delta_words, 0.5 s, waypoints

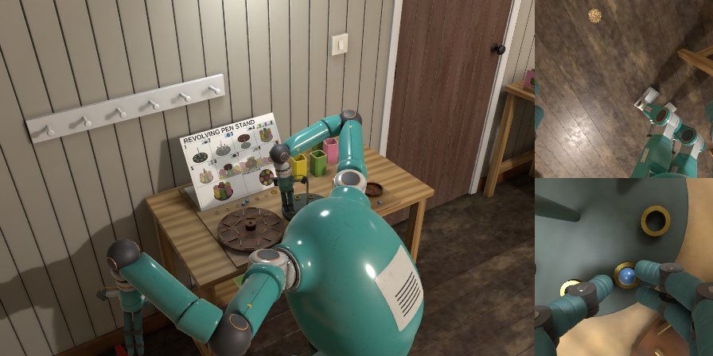R 53 1160 1566, 17 99 -3, -16 0 -99, 17, tips 0 -18 146, 12 17 147, -12 17 147. L -350 989 852, 0 100 0, -3 0 100, 126, tips 0 75 145, 12 -74 147, -12 -74 147. Base. Camera 1998, -2 55 84, 100 3 0

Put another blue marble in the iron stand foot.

R left 90 up 26 away 35 tipnear 1 ccw 18 tipleft 5 open 4t500498500i500502500m500502500 L right 0
